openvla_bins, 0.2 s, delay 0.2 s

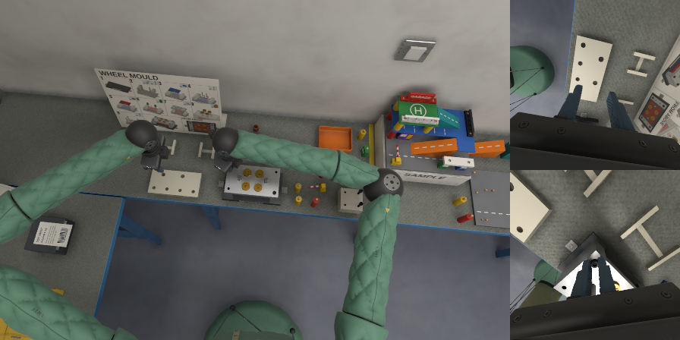R -86 -13 1232, 1 35 94, 59 -76 28, 12. L -317 -24 1158, 1 35 94, 10 -93 35, 42. Base. Camera 1248, 0 -35 -94

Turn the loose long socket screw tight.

128 128 128 129 142 166 0 128 128 128 128 128 128 97 128 128 128
